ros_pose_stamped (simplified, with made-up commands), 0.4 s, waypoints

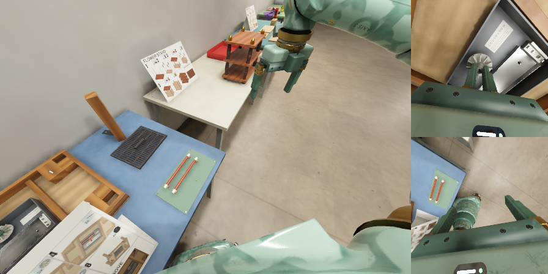R 475 -315 391, 0 0 -100, 0 -100 0, 110. L 393 665 53, 1 -1 -100, -37 -93 0, 14. Base. Head -15 50. Camera 159 -20 624, 62 -17 -77, -26 -97 0
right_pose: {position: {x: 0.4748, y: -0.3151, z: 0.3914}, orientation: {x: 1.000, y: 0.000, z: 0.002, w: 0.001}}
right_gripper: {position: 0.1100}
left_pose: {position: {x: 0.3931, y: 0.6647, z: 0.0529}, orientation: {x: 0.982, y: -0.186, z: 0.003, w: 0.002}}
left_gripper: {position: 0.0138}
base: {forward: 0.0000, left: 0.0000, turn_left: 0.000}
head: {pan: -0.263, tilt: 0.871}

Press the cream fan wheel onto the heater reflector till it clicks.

right_pose: {position: {x: 0.4747, y: -0.3152, z: 0.3913}, orientation: {x: 1.000, y: 0.000, z: 0.000, w: 0.001}}
left_pose: {position: {x: 0.3933, y: 0.6651, z: 0.0502}, orientation: {x: 0.982, y: -0.187, z: 0.004, w: 0.003}}
left_gripper: {position: 0.0000}
base: {forward: -0.0001, left: 0.0000, turn_left: 0.000}
